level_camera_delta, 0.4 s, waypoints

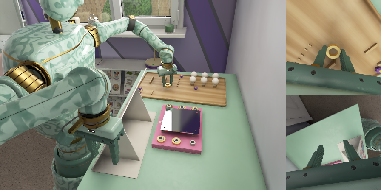R -126 418 373, 0 100 0, -92 0 39, 53. L 111 663 1143, 2 100 -1, -98 1 -19, 35. Base. Camera 700, -4 54 84, 100 7 0

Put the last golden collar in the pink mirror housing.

R500500500 L505444440500494501465 B500500500
